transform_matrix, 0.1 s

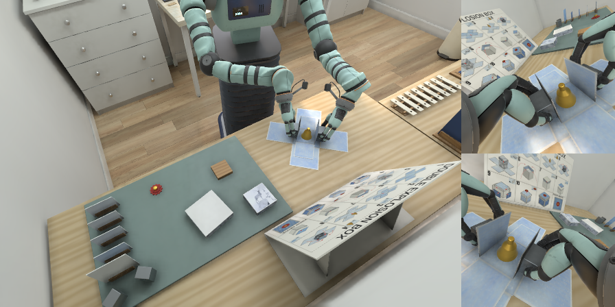R 593 75 33, 18 33 -93, 92 -40 3, 35, tips 11 14 104, 18 61 105, 3 61 105. L 631 172 31, -12 -36 -93, -92 40 -4, 35, tips 12 -15 104, 17 -62 105, 3 -63 105. Base. Camera 1186 -221 740, -60 4 -80, 15 99 -7
right matrix: 0.359 0.916 0.180 0.593 0.854 -0.400 0.333 0.075 0.377 0.034 -0.926 0.033; gripper: 0.035; thumb: 0.011 0.014 0.104; index: 0.018 0.061 0.105; middle: 0.003 0.061 0.105
left matrix: -0.382 -0.917 -0.118 0.631 -0.844 0.398 -0.358 0.172 0.375 -0.037 -0.926 0.031; gripper: 0.035; thumb: 0.012 -0.015 0.104; index: 0.017 -0.062 0.105; middle: 0.003 -0.063 0.105
base: 0.000 0.000 0.000

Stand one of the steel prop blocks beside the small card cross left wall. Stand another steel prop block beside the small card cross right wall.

right matrix: 0.360 0.915 0.180 0.593 0.853 -0.401 0.334 0.076 0.378 0.033 -0.925 0.032; thumb: 0.011 0.013 0.104; index: 0.018 0.062 0.105; middle: 0.003 0.062 0.105
left matrix: -0.382 -0.917 -0.118 0.631 -0.846 0.398 -0.355 0.171 0.372 -0.035 -0.927 0.032; thumb: 0.012 -0.014 0.104; index: 0.017 -0.063 0.105
